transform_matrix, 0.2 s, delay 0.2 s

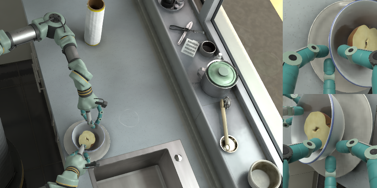R 562 175 56, -15 81 -57, 10 -56 -82, 24, tips 0 -23 147, 15 11 145, -15 10 145. L 537 313 62, 47 -30 -83, 30 -83 47, 15, tips 0 22 145, 13 -3 146, -9 -7 145. Camera 827 -434 1738, -9 51 -86, 89 43 16
right matrix: 0.984 0.101 -0.148 0.562 0.179 -0.559 0.810 0.175 -0.001 -0.823 -0.568 0.056; gripper: 0.024; thumb: 0.000 -0.023 0.147; index: 0.015 0.011 0.145; middle: -0.015 0.010 0.145
left matrix: 0.828 0.300 0.473 0.537 0.472 -0.830 -0.299 0.313 0.303 0.471 -0.829 0.062; gripper: 0.015; thumb: 0.000 0.022 0.145; index: 0.013 -0.003 0.146; middle: -0.009 -0.007 0.145

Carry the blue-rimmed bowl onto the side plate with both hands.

right matrix: 0.984 0.101 -0.148 0.566 0.179 -0.559 0.810 0.151 -0.001 -0.823 -0.568 0.079; gripper: 0.041; thumb: 0.000 -0.030 0.147; index: 0.025 0.014 0.147; middle: -0.026 0.015 0.147
left matrix: 0.828 0.301 0.473 0.521 0.472 -0.830 -0.299 0.323 0.303 0.471 -0.829 0.089; gripper: 0.036; thumb: 0.000 0.026 0.147; index: 0.023 -0.013 0.147; middle: -0.024 -0.013 0.146
